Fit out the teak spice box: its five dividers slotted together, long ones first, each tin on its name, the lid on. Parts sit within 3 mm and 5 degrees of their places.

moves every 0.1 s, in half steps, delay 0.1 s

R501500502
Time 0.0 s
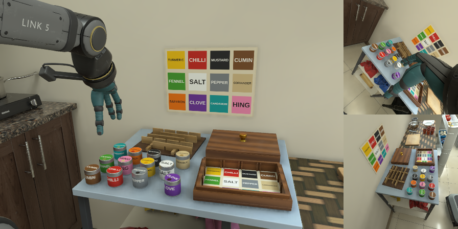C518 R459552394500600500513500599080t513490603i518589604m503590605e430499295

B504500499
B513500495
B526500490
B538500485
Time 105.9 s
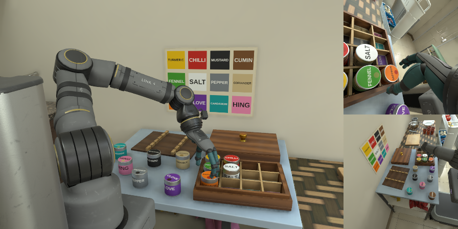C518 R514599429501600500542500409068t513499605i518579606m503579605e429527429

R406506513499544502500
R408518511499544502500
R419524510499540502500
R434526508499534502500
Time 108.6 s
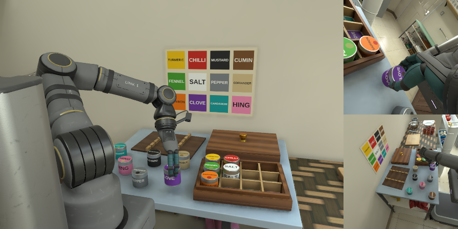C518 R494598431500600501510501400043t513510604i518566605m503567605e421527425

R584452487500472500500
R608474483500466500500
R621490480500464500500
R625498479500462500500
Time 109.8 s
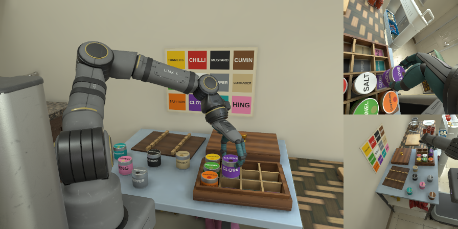C518 R535593425500600500552500414043t513510604i518566605m503567605e446523430

hold
hold
hold
R500500500
R498500501
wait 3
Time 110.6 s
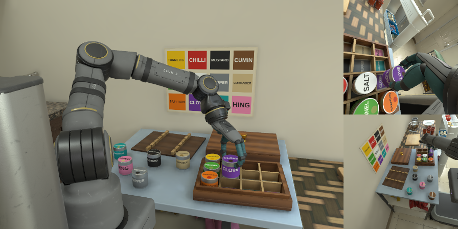C518 R535593425500600501552500414043t513510604i518566605m503567605e445523430

hold
R502518499497498503500
R504538499495498503500
R504560499
R504568501498500501500
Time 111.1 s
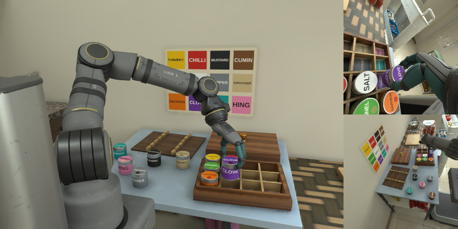C518 R535596425499600499552500415043t513510604i518566605m503567605e447526432

R500562500
R500548500
R501528498
hold
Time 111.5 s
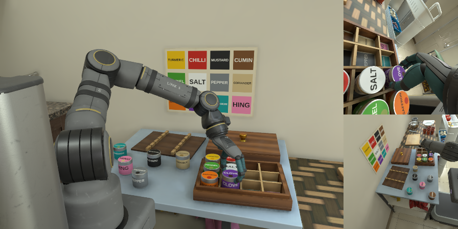C518 R535606425498600498552499415043t513510604i518566605m503567605e449529434

hold
R500500500
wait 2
R500500500t499507500i500496500m501497500
R500502500t500501500i500499500m500499500
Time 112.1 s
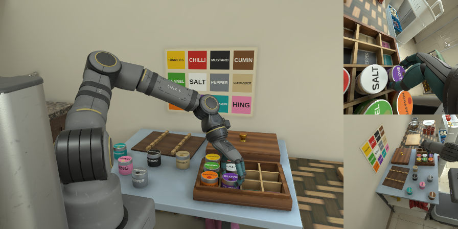C518 R535607424498600498552499415043t513510604i518566605m503567605e449529434

Rt500499500i500501500m500501500
Rt500499500i500502500m500502500
Rt500498500i500502500m500502500
R502496501t500497500i500503500m500503500
R502476501t500492500i500508500m500508500
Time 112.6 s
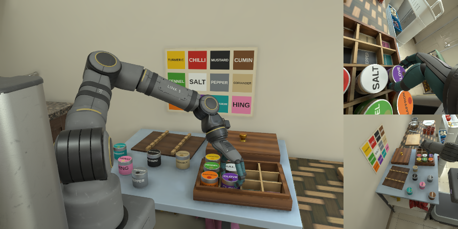C518 R535607424498600498552499415048t512508605i518569606m503569605e449530434

R496456501t500491500i500511500m500510500e486486492
R469450508t500493500
R437458519500502500500i499504500
R404474529500504500500t500499500
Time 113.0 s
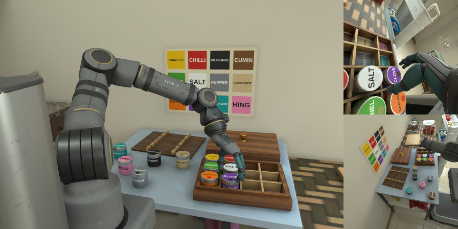C518 R533601425498600498552499415067t512499605i518579606m503578605e446528433

R384488534500506500500
R373496537
R368498538500506500500
R366500538
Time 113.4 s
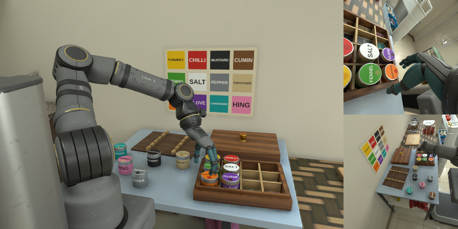C518 R514599431499600499550499414068t512499605i517579606m503579605e432525429

R366500538500506500500
R368502538502506501500
R369506536
R371514537500506500500
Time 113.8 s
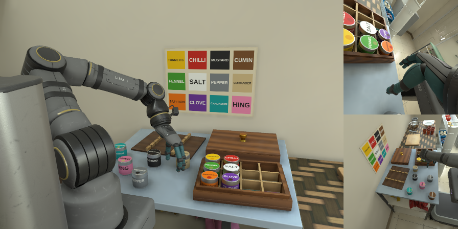C518 R489599438500600500547500412068t512499605i517579606m503579605e414524418

R377520534
R395524531500504500500
R417524524
R451518514501504502500
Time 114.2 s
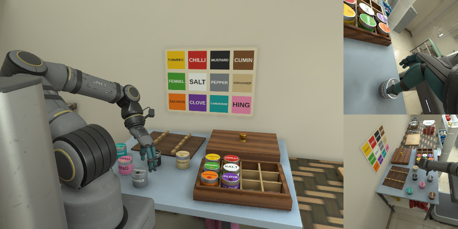C518 R471603443501600500546500411068t512499605i517579606m503579605e407527412

R475510508
R495504503499502502500
hold
R502500501
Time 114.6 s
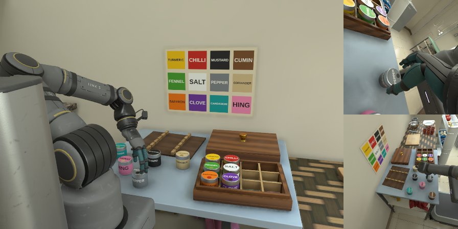C518 R468604444500600500544500410068t512499605i517579606m503579605e406527412

hold
hold
hold
R504498501
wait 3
R501526498500498500500t500502500i500499500m500497500
R501546498t500508500i500493500m500492500e493524513
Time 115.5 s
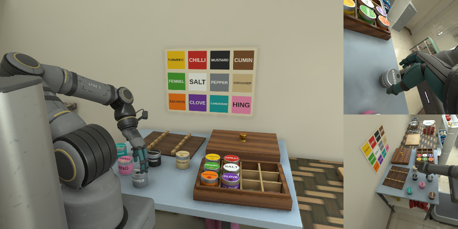C518 R468604444500600500544500410068t512499605i517579606m503579605e406527412

R501546498t500511500i500490500m500488500
R501526498t500511500i500490500m500488500
Rt500510500i500490500m500495500
Rt500503500i500497500m500500499
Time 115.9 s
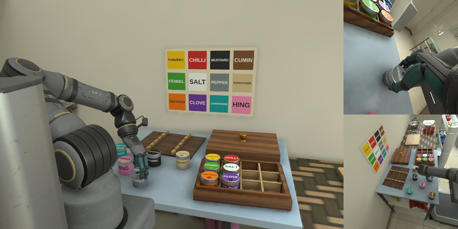C518 R468610444500600500545500411049t513508605i517570606m503568606e405530414

R502500501t500498500m500501500
Rt500504499i500498499m500497499
Rt500510499i500494499m500495499
R502498501t501514499i500491499m500494499
R502486501t501513499
R502468501t501514498i500491499m501493499
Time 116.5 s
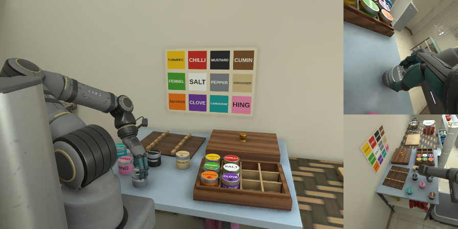C518 R468610444500600500545500411044t513510604i518567605m503567605e405530414

R502434501
R506408500
R532404496500498500500
R564420494
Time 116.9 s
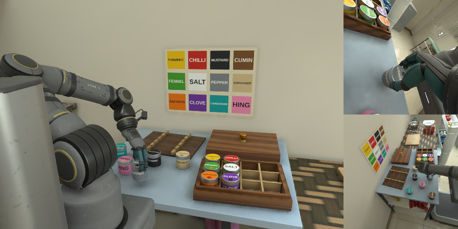C518 R468602444500600500545500411043t513510604i518566605m504566605e406527411

R601450491500498500500
R627476490500498500500
R642492487500496500500
R646498486
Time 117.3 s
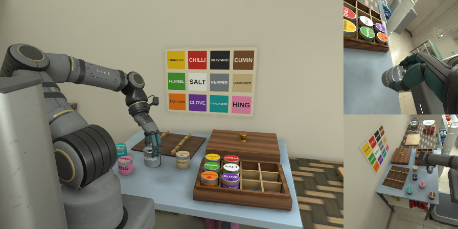C518 R481592443500600500546500411043t513510604i518566605m504566605e412522413

R647500484501496498500
R647500484501496498500
R647500484501496498500
R646500486501494498500
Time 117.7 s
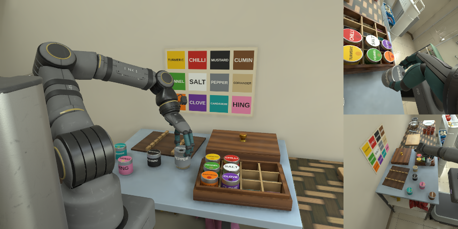C518 R507591440499600500548500412043t513510604i518566605m504566605e429523426

R646502486
R646502486
R646504486502496499500
R640506487
